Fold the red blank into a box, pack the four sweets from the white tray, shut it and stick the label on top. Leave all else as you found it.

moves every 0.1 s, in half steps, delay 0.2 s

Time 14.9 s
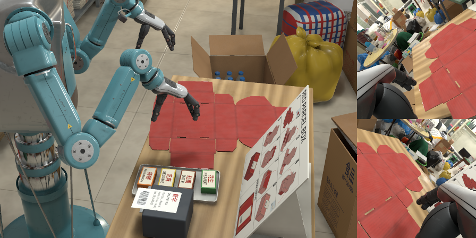C533 R498721587500600500599500515096t515488623i521606624m504606625e437712535 L481709675500600500401500485096t515512623i521394624m504394625e415719677

hold
R500494500e496500507 L500494500
R500484500e488496519 L500484500e498484499
R500476500e483490527 L500476500e497474498
R500480500e483492527 L500480500e495478497
R500494500e489502521 L500494500
R500502500e492506512
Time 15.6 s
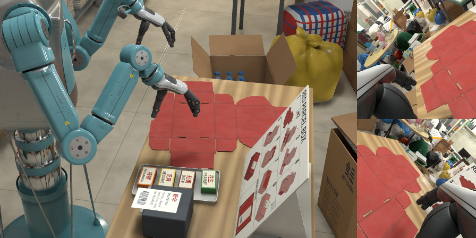C533 R498717587500600500599500515096t515488623i521606624m504606625e435711540 L481705675500600500401500485096t515512623i521394624m504394625e415714676

hold
hold
hold
B501502498
B504511488
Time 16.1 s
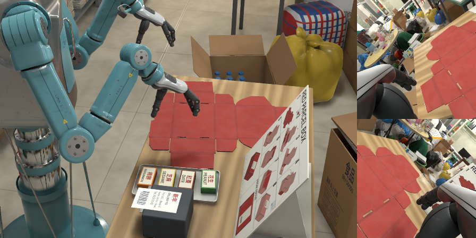C533 R498717587500600500599500515096t515488623i521606624m504606625e434711541 L481706675500600500401500485096t515512623i521394624m504394625e415714676

B510524472
B516537457
B520546446
B523552440
B524553438
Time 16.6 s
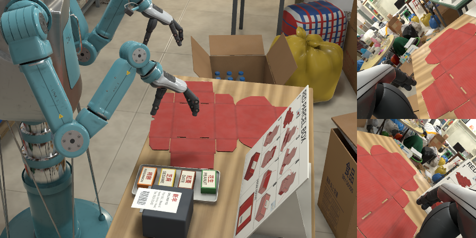C533 R498717589500600500600500503096t515488623i521606624m504606625e428711551 L492706679500600500400500497096t515512623i521394624m504394625e426714687

B523551441
B520544448
B515534460
B509521475
B503507490
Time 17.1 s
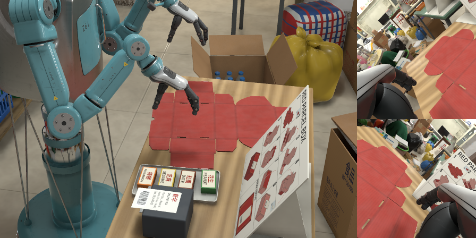C533 R499717593500600500598500482096t515488623i521606624m504606625e423711570 L511706682500600500402500518096t515512623i521394624m504394625e448714704

hold
hold
hold
hold
hold
